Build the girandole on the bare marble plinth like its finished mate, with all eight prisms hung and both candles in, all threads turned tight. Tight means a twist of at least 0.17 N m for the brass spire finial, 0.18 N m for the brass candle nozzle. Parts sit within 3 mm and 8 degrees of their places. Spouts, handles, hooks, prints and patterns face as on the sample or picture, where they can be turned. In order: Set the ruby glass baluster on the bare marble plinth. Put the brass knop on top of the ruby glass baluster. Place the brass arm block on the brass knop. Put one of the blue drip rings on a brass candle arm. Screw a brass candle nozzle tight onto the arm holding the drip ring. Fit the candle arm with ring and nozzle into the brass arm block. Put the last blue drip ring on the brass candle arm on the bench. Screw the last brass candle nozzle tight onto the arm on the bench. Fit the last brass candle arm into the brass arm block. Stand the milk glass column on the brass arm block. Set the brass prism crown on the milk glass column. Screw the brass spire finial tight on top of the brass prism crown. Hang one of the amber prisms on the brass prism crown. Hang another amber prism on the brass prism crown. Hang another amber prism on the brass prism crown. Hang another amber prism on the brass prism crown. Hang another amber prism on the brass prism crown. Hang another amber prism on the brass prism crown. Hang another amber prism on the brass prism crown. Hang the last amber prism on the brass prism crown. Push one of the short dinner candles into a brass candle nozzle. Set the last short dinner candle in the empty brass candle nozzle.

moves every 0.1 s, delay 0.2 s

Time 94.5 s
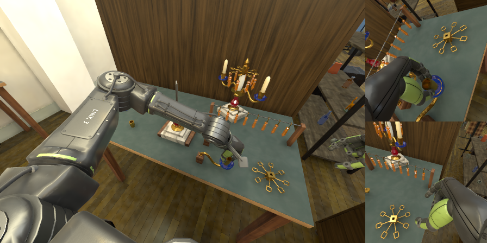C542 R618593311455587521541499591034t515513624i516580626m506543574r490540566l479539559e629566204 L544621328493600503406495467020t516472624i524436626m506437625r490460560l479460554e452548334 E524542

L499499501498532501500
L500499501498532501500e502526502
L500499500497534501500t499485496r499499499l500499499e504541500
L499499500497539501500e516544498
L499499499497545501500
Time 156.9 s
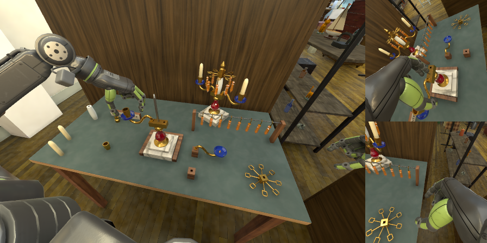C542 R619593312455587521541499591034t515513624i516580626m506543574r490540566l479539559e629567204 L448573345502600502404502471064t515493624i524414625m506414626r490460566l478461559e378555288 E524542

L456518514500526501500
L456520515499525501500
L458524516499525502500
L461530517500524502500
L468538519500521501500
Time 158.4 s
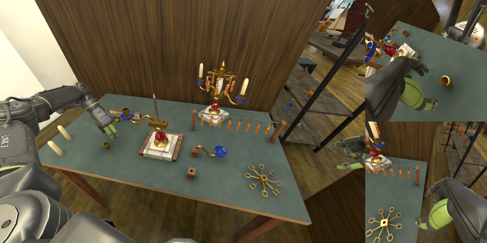C542 R619593311455587521541499591034t515513624i516580626m506543574r490540566l479539559e629567203 L407627364500600500415501552064t515493624i524414625m506414626r490460566l478461559e394558310 E524542

hold
hold
hold
L501498498
hold
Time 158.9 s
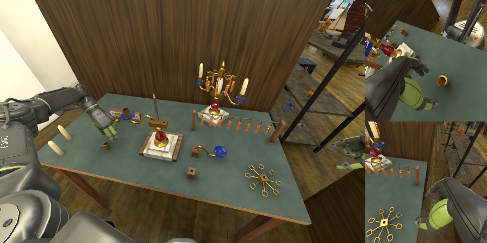C542 R619593312455587521541499591034t515513624i516580626m506543574r490540566l479539559e629567204 L407627364500600500415500552064t515493624i524414625m506414626r490460566l478461559e394558310 E524542

hold
L500499498t500499500i500501500m500501500
L497502492t500488500i500512500m500512500
L493506486
L492511485501501500500t500489500i500511500m500511500
L493514488t500497500
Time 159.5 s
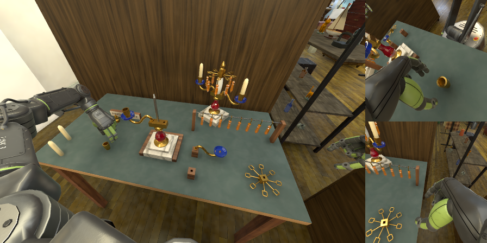C542 R619593312455587521541499591034t515513624i516580626m506543574r490540566l479539559e629567204 L407628361500600500415500552051t515487625i524420626m506420626r490460566l478461559e391558307 E524542

L496515492t500497500
L498514496i500502499m500502499
L500508499t501493499i499504500m500504499r500500498l501500499
Lt500499500i500499500m500499500r500500501l501500500
Lm500498500r500500501
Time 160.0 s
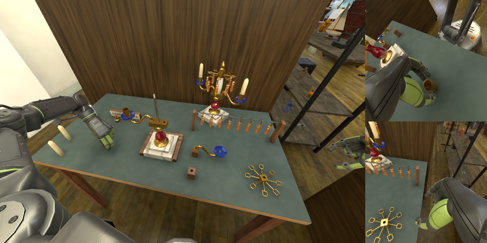C542 R619593312455587521541499591034t515513624i516580626m506543574r490540566l479539559e629567204 L404636357500600501415500553035t515479625i524429625m506429625r490460566l478461559e390560306 E524542

Li500498500l500500501
Lt500495500i500505500m500505500
Li500505500m500505500
Lt500494500i500505500
Lt500495500i500505500m500505500
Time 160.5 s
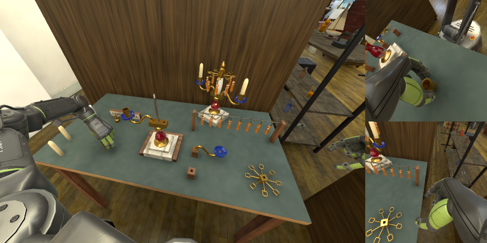C542 R619593312455587521541499591034t515513624i516580626m506543574r490540566l479539559e629567204 L404636357500600501415500553030t515476624i524430625m506430625r490460566l479461560e390560306 E524542

Lt500496500i500505500
Lt500501500i499500500m500505500
Lt500496498i499502499m500501499
Lt501489497i499504498m500502498r500500498l500500498
Lt501485496i500506498m500503498r500500497
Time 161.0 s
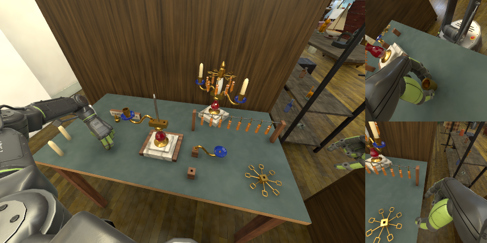C542 R619593312455587521541499591034t515513624i516580626m506543574r490540566l479539559e629567204 L404636357500600501415500553024t515474625i523434625m506436626r490460566l479461560e390560306 E524542

Lt501489498i500505499l501500497
Li499506499r500500497
Lm500505499r500500497l501499498
Lt501490497r500500497l500500498
Lt501489497r500500497l500500498
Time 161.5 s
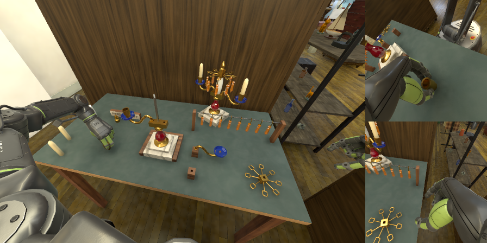C542 R619593312455587521541499591034t515513624i516580626m506543574r490540566l479539559e629567204 L404636357500600501415500553021t515471624i524434625m506435625r490460563l479461556e390560306 E524542

Lr500500497l500500498
L500497499i499507498m500505498l500499498
L500486498r500499498l500499498
L502474497500499500500t501488497r500499498l500499498
L508463494500498500500
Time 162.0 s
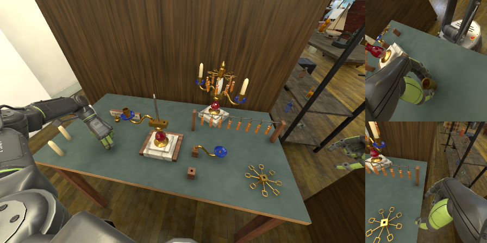C542 R619593312455587521541499591034t515513624i516580626m506543574r490540566l479539559e629567204 L404635357500600500415500553021t515471624i524434625m506435625r490460559l479460553e389559305 E524542

L515456490500496500500t501487496i499507498r500499499l500499499
L521451486500495500500t501486496m500506497
L524449484500494500500r499499499
L526449483500493500500m500506498r499499499
L528450483500493500500
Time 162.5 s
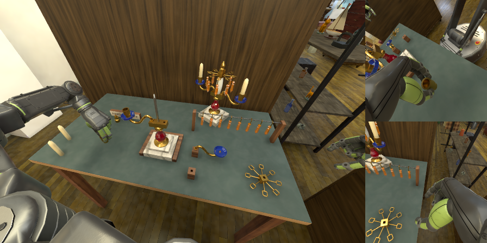C542 R619593312455587521541499591034t515513624i516580626m506543574r490540566l479539559e629567204 L411613353500600501412500547021t515471624i524434625m506435625r490459557l478458551e382556294 E524542

L531453482500492500500
L535457482500490500500
L541465483500487499500
L548473484500485499500
L552484486500483499500
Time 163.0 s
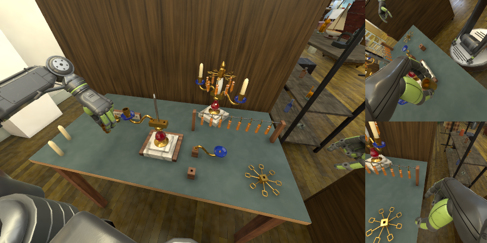C542 R619593312455587521541499591034t515513624i516580626m506543574r490540566l479539559e629567204 L429588344499600502405499533021t515471624i524434625m506435625r490458556l478458551e379555288 E524542

L555494488501482499500
L555503490501481500500
L555510492500480500500
L555516493500480499500
Re501500500 L554520495501481499500e514492523
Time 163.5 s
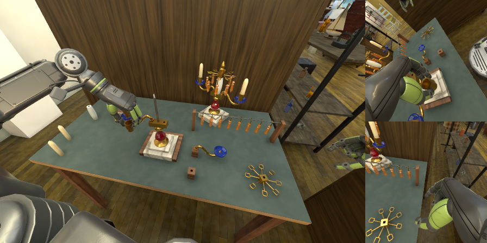C542 R619593312455587521541499591034t515513624i516580626m506543574r490540566l479539559e629567204 L457584337498600503400498500021t515471624i524434625m506435625r490458556l478458551e381554293 E524542

L552523496501481500500
L553522497501480500500
L554522497500481500500
L553521498501481500500
L553521500501481500500
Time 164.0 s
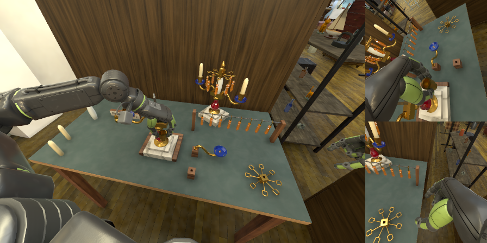C542 R619593312455587521541499591034t515513624i516580626m506543574r490540566l479539559e629567204 L486595335497600502406498465021t515471624i524434625m506435625r490458556l478458551e394548310 E524542

L554519501501481500500
L555516504501480500500
L556512506501480500500e572499530
L555508510501481501500e574496521
L553506513501481501500
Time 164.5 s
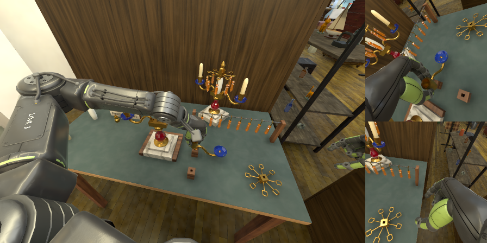C542 R619593312455587521541499591034t515513624i516580626m506543574r490540566l479539559e629567204 L515605336496600502424498435021t515471624i524434625m506435625r490458556l478458551e427546330 E524542

L546510513501483501500
L537515511501487500500
L520521507501493500500t500487496r500499500
L505522503
L498514500
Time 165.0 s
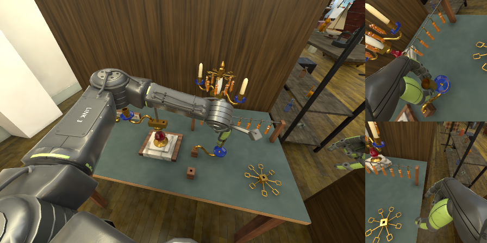C542 R618594311455587521541499591034t515513624i516580626m506543574r490540566l479539559e628567204 L540613342493600501447497415021t515471624i524434625m506435625r490458556l478458551e455550334 E524542

hold
hold
hold
hold
hold
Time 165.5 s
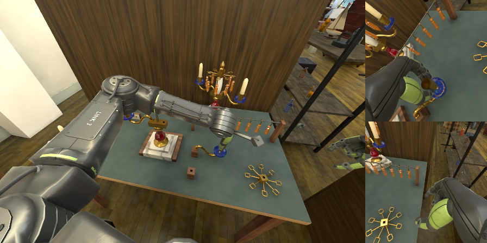C542 R618593311455587521541499591034t515513624i516580626m506543574r490540566l479539559e628567204 L541617342493600501447497415021t515471624i524434625m506435625r490457556l478458551e456552334 E524542

L497499501
hold
hold
hold
L499500499
